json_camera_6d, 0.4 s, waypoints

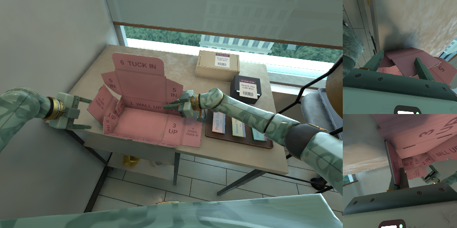R -21 -35 666, -90 8 42, -21 78 -60, 3. L -311 4 585, 37 14 92, 24 -97 5, 83. Base. Camera 583, 0 -57 -82
{"right": {"position": [-0.021, -0.035, 0.666], "rotation": [0.376, 0.626, 0.684, -0.208, 0.776, -0.596], "gripper": 0.003}, "left": {"position": [-0.311, 0.004, 0.585], "rotation": [-0.898, -0.196, 0.393, 0.236, -0.970, 0.054], "gripper": 0.083}, "base": [0.000, 0.000, 0.000]}

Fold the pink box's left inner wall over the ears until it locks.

{"right": {"position": [-0.022, -0.036, 0.665], "rotation": [0.411, 0.619, 0.669, -0.210, 0.779, -0.591], "gripper": 0.000}, "left": {"position": [-0.291, 0.040, 0.573], "rotation": [-0.958, -0.153, 0.244, 0.162, -0.987, 0.018], "gripper": 0.108}, "base": [0.000, -0.001, 0.000]}
